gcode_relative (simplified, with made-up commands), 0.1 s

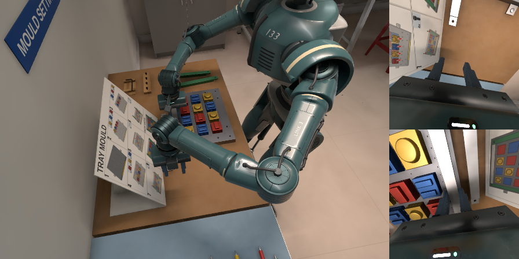R 447 -50 36, 0 0 -100, 100 1 0, 22. L 469 271 118, 0 0 -100, -100 -1 0, 46. Base. Camera 426 718 832, -5 -65 -76, -99 15 -6

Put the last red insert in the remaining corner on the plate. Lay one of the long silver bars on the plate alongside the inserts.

T1 G91 G1 X0.0 Y0.0 Z-0.5 A0.0 B0.0 C0.0 S36.7
T2 G91 G1 X0.0 Y0.0 Z0.0 A0.0 B0.0 C0.0 S28.7
